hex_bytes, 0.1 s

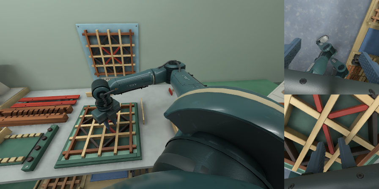R -151 430 315, -1 100 1, 65 0 76, 26. L -463 349 -203, 0 100 0, -11 0 99, 110. Base. Head -50 38. Camera 495, 0 62 79, 100 0 0

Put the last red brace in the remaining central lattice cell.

7E58F27DE7FE803856C22800800800800800800000800800800800800
